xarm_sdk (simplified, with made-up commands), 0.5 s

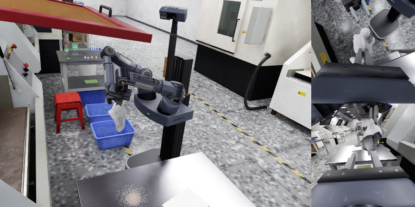R 447 110 1019, 17 99 0, 99 -17 0, 46. L 530 251 1111, -18 -44 -88, -76 63 -16, 7. Camera 1095 1296 1686, -56 -71 -43, -81 58 9
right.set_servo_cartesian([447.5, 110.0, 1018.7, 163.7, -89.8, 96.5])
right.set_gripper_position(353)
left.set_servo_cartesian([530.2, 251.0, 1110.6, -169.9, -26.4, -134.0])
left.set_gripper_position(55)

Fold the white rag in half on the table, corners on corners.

right.set_servo_cartesian([447.7, 110.0, 1018.6, 163.9, -89.8, 96.3])
left.set_servo_cartesian([530.0, 251.1, 1110.7, -169.9, -26.3, -134.4])
left.set_gripper_position(39)
